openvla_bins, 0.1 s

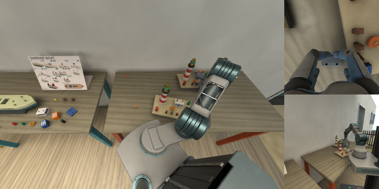R 528 -33 886, 4 59 81, 87 -42 26, 71, tips 0 -16 157, 20 0 158, 0 75 157, -74 0 157. Base. Head -35 54. Camera 755, 0 -58 -81

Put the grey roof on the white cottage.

128 128 128 128 128 128 113 128 128 128 128 128 128 128 128 128 128 128 128 128 128 128 128 128
